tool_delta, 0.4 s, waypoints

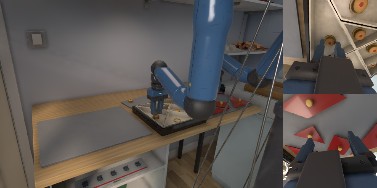R 460 352 1116, 0 100 0, 96 0 28, 94. L 89 390 838, 0 100 0, 86 0 50, 30. Base. Camera 438, 1 33 94, 100 -3 0

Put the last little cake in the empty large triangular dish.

R500500500500500500500 L542498483500500500507 B500500500
